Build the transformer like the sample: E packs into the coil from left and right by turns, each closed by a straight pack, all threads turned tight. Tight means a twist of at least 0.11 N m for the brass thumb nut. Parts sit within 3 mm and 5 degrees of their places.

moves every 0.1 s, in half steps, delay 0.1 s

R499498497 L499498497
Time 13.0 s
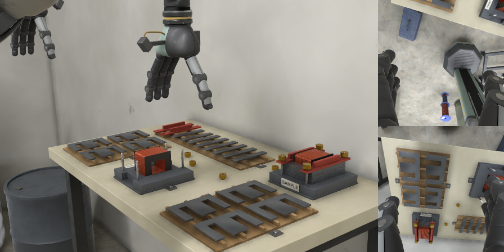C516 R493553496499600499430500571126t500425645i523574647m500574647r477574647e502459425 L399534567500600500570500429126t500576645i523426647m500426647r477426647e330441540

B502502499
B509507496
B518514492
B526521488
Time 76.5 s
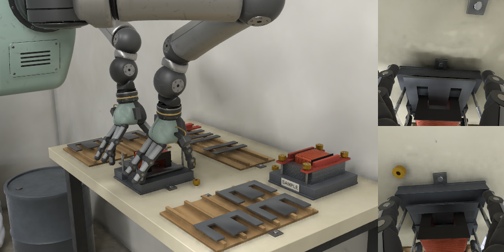C516 R482608535492599512417500444126t500427645i523602629m500572647r477601630e529503474 L458608570508599488583499555126t500574645i523398629m500428647r477397629e423505638

L499498497
Rt500503500m500497500 Lt500497500m500504500
Rt500506500m500494500 Lt500493500m500507500
Rt500509500m500491500 Lt500490500m500510500
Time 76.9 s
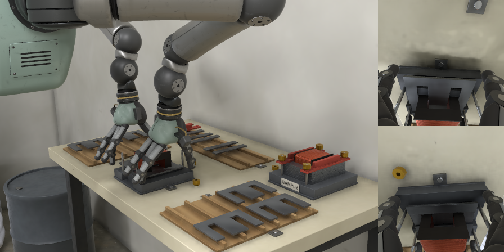C516 R483608535492599512417500444124t500428645i523603629m500570647r477603629e529503474 L458608570508599488583500555123t500572645i523398629m500431647r477397629e423505638

Rt500510499m500490499 Lt500489500m500510500
Rt500509499m500491499 Lt500491500m500505500
Rt500505502i500498502m500488502r500498502 Lt500496500m500501500
Rt500495500i500500501m500499500r500501500 Lt500496501i500502502m500514501r500502501
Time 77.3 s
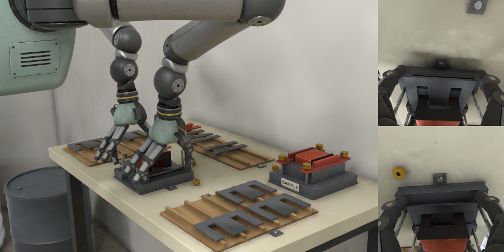C516 R483608535492599512417500444101t500439645i523603629m500558646r477603629e529503474 L458608570508599488583500555102t500560646i523398629m500441647r477397629e423505638

Rt500497500m500501500 Lt500505499i500499500m500501500r500501500
Rt500502499 Lt500501499m500500499
Rt500505500m500499500 Lt500499500m500500499
Rt500516501i500499501m500477500r500498501 Lt500497500m500498500
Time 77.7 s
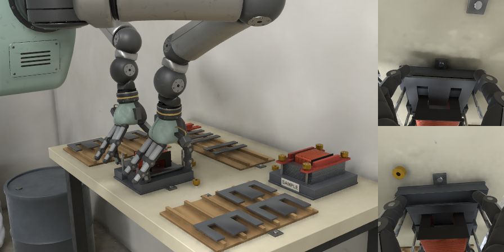C516 R483608535492599512417500444101t500438646i523601630m500557647r477602630e529503474 L458608570508599488583500555100t500562645i523397629m500444647r477402633e423505638

Rt500502499i500501499m500500499r500500499
Rm500506499r500502498 L502498494m500498500r500494494
Rt500496499i500502498m500512499 L506498487
Rr500504496 L510500480r500496496
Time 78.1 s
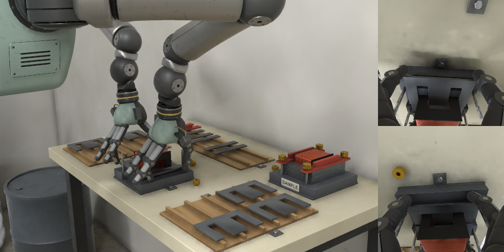C516 R483608535492599512417500444094t500442645i523601631m500554647r477599632e529503474 L459608569508599488583500555098t500559645i523399630m500443647r477402633e424505637

Rr500504496 L514500478r500496496
L515498476t500499499
Ri500503497 L512498477r500496496
R495498504 L510498480
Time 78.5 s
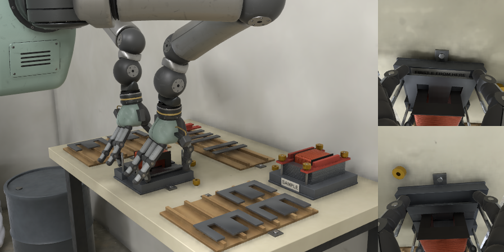C516 R483608535492599512417500444097t500442645i523601631m500557646r477599632e529503474 L462608565508599488583500555097t500558645i523399630m500443647r477402633e429506634

R491498511 L507498485
R488500511 L505498492t500501500r500494495
R491500511 L502500497
R493498507
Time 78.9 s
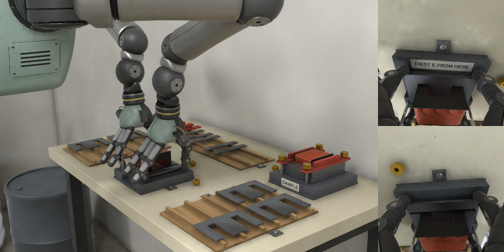C516 R481608537492599512417500444097t500442645i523601631m500557646r477600632e528503478 L463608563508599488583500555097t500558645i523399630m500443647r477399631e431506632

Rr500505495 Lr500498498
Rr500505495
Rt500499500 Lt500500501
Rr500504496
hold
R505494492t500496499m500503500r500503497 L496498502t500503500m500496500
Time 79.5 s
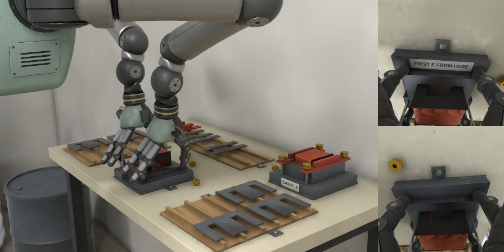C516 R481608537492599512417500444098t500441645i523601631m500557646r477601631e528503478 L464608562508599488583500555098t500559645i523399630m500443647r477398630e431506632

R515484476500502500500t500492499m500507500 L491494511t500508500m500493500
R523462467500512500500t500489499m500510500 L489492521t500511499m500490500
R526432469498526499500t500491501m500511500 L490490534t500510500m500489500
R532426475498546499500t500492501m500509500 L506490544t500508500m500492500
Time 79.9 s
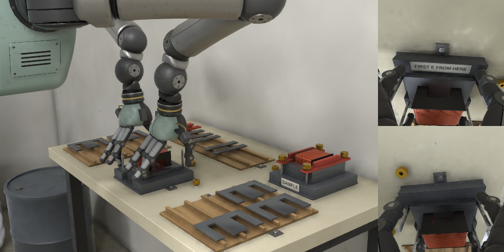C516 R485602533493599512413500450114t500433644i523601631m500565647r477601631e529498469 L462607566508599488583500555115t500567645i523399630m500435647r477398630e427505636

R535446482497570501500t500494500 L524494553t500505500
R537472483496584502500t500497500e498478477 L539498555
R538486484496588502500 L548498556498500499500
R537492483497588501500 L549498554
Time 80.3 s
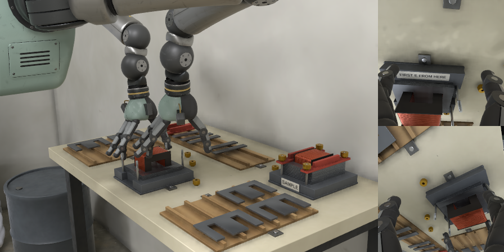C516 R493592529499599512400499500126t500427645i523601631m500572647r477601631e529492462 L468606577508599488583500555126t500573645i523399630m500428647r477398630e422503639

R536496485497588501500 L546498555e495488504
R536498485498588503500e498500492 L546496555500500500500
R537498483498590503500e499498490 L546496555
R537498486498588503500e500498493 L547498553498500499500
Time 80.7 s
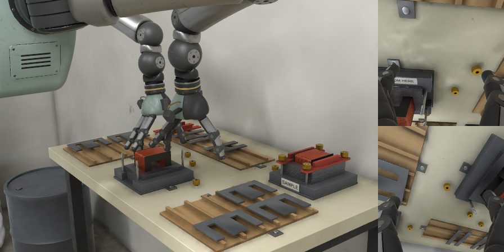C516 R501592525505600508422499562126t500426645i523601631m500572647r477601631e529492459 L479605589508599487583500555126t500574645i523399630m500428647r477398630e421500639

R536500485498590503500e500492493 L546500555
R536498485501590503500e497480498 L546498555
R536498485501588503500e498486492 L547498553
R538498484500588504500e500500486 L547498553498500499500
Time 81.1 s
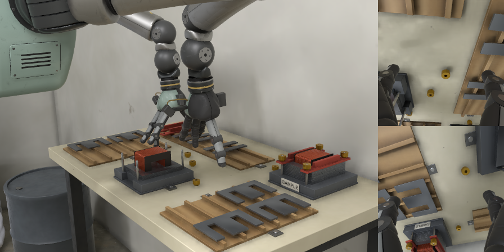C516 R510592522507600503478499597126t500426645i523601631m500572647r477601631e528490457 L490606601508599486584501555126t500574645i523399630m500428647r477398630e424499638

R537502483501588506500e498510485 L545498552
R537504486502588504500e499510483 L545498552
R538508484502588504500e499512483 L546498555
R538522484502584501500 L542498550
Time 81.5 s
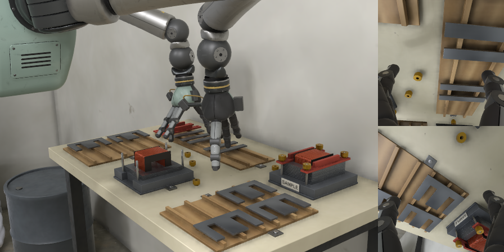C516 R518592519505600499543499590126t500426645i523601631m500572647r477601631e528492453 L500606613508599485584502555126t500574645i523399630m500428647r477398630e429500634

R536544485502578501500 L536498541
R526554488502558501500 L527498531499500497500
R517552492502534501500 L518498523
R508536495502516501500 L509498515
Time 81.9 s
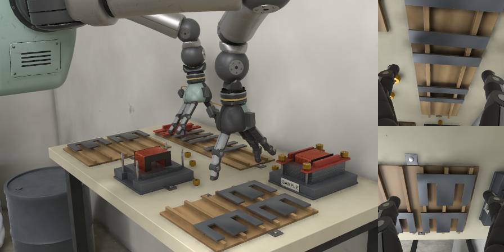C516 R525602515503600498581499559126t500426645i523601631m500572647r477601631e528499452 L508606622509598485584501555126t500574645i523399630m500428647r477398630e433501631

R501516498 L501496506500500500500
hold
R496498500
hold
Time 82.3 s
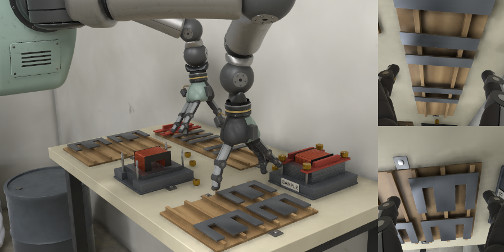C516 R526606515503600498583499555126t500426645i523601631m500572647r477601631e528500451 L509606623508598485584501555126t500574645i523399630m500428647r477398630e434501630

hold
hold
R497496501
hold
hold
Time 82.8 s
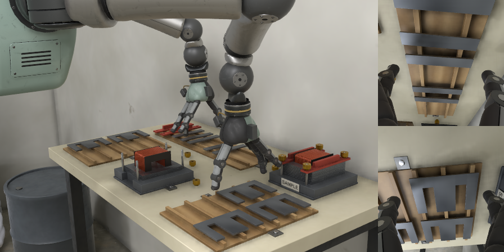C516 R526605515503600498583499555126t500426645i523601631m500572647r477601631e528500451 L509606623508598485584501555126t500574645i523399630m500428647r477398630e434501630

hold
R497510498 L494508501
R498522499 L492516502500498500500
R502524501 L491522504
R506518506 L492524502
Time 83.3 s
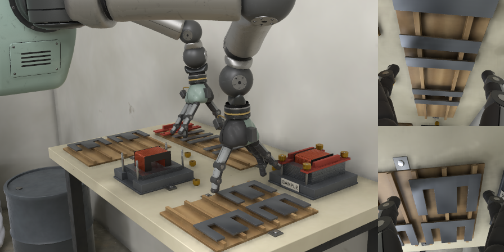C516 R526609515503600498583499555126t500426645i523601631m500572647r477601631e528502452 L508608623509598485583501556126t500574645i523399630m500428647r477398630e434503631

R504512505 L493520500
R501510503 L496514500
R498510499e501500513 L496512500
R498512499e501502513 L497510498
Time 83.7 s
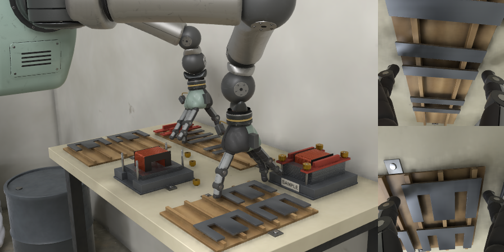C516 R527612516503600498583499555126t500426645i523601631m500572647r477601631e528503454 L507612624508598485583501556126t500574645i523399630m500428647r477398630e434505630

L498504499
hold
hold
hold
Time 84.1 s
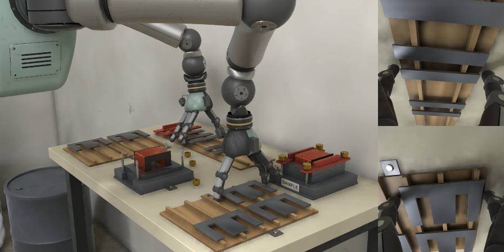C516 R527613516503600498583499555126t500427645i523601631m500572647r477601631e528503454 L507613624509598485583501556126t500573645i523399630m500429647r477399630e434506630

hold
Rt500502500i500502498m500498500r500502498 Lt500498500i500499499m500502500r500499499
Rt500506500m500495500 Lt500494500m500505500
Rt500509500m500492500 Lt500491500m500508500
Rt500508500m500496500 Lt500494500m500504500
Rt500506503i500501499m500487504r500501499 Lt500501500m500501500
Rt500520505i500499501m500464505r500499501 Lt500488504i500500499m500524504r500500499
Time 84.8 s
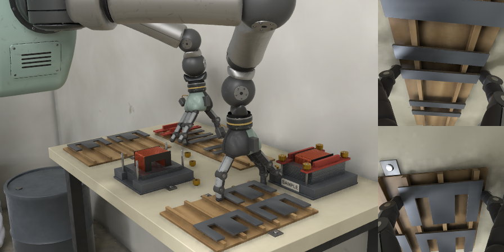C516 R527613516503600498583499555116t500433645i523600632m500567647r477600632e528504454 L507614624509598485583501556118t500568645i523399631m500433646r477399631e434506630

Rt500535504i500496503m500441498r500496503 Lt500472504i500503502m500547501r500503502
R497500498t500539503i500494505m500440496r500494505 Lt500459502i500505504m500562494r500505504
Rt500541500i500493505m500440493r500493505 Li500505504m500560494r500505504
Ri500493505r500493505 Lt500458500i500504503m500561492r500504503
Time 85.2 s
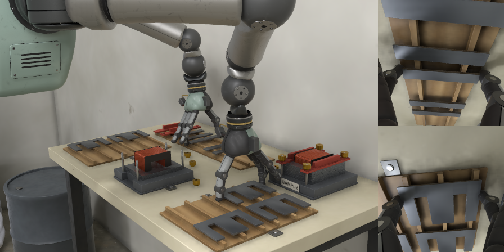C516 R527613516503600498583499555113t500434646i523594636m500564648r477594636e528503454 L507613624509598485583501556113t500567646i523407637m500436647r477407637e434506630

Li500503502r500503502
Rt500540501i500494504r500494504
hold
Ri500507494r500507494
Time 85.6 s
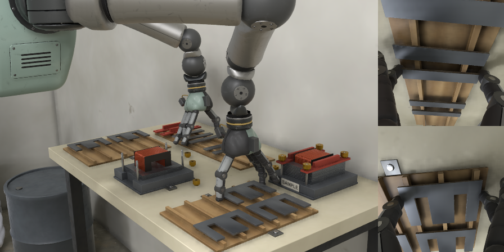C516 R527613516503600498583499555113t500434646i523587641m500564648r477587641e528503454 L507613624509598485583501556113t500566646i523413641m500436647r477413641e434506630

Ri500512491r500512491 Lt500460501i500499499m500562492r500499499
Ri500513490r500513490
Ri500510492r500510492
hold
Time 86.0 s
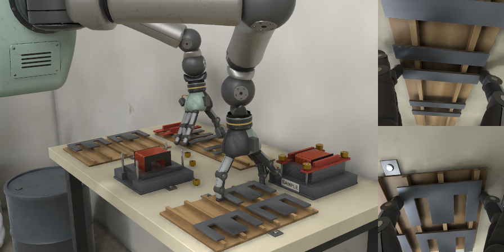C516 R527613516503600498583499555112t500433646i523600631m500564648r477600631e528504454 L507614624508598485583501556113t500567645i523416643m500436647r477416643e434506630

Rt500541501
Rm500441494
hold
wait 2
Lt500459501i500492495r500492495
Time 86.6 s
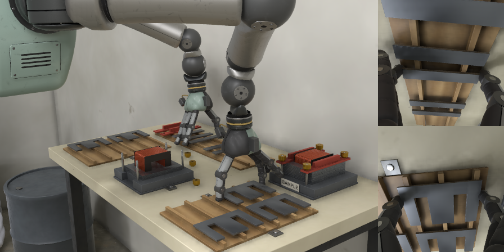C516 R527613516503600498583499555113t500433646i523603629m500564648r477603629e528503454 L507613624509598485583501556113t500567646i523416643m500436647r477416643e434506630

hold
hold
Li500493495r500493495
Li500493495r500493495
